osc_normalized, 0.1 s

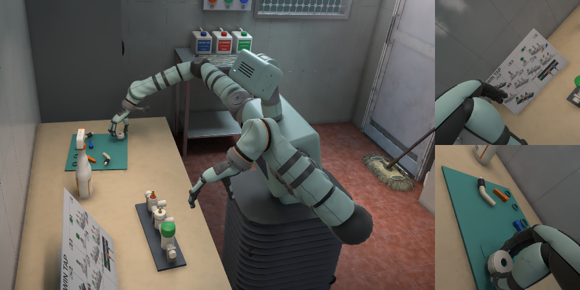R 556 -516 34, 0 0 -100, 93 38 0, 29, tips 12 18 104, 20 60 105, 5 60 105. L 406 363 330, -1 0 -100, -100 0 1, 81, tips 13 10 103, 18 -89 104, 3 -90 105. Base. Camera 676 1163 973, -28 -82 -50, -96 27 8

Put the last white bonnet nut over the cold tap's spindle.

[0.000, 0.029, 0.091, 0.001, -0.003, 0.014, 0.64, 0.000, 0.000, 0.000, 0.000, 0.000, 0.000, 0.000, 0.000, 0.000, 0.000, 0.000, 0.000, 0.000, 0.000, 0.000, -1.00, 0.000, 0.000, 0.000, 0.000, 0.000, 0.000, 0.000, 0.000, 0.000, 0.000, 0.000, 0.000]
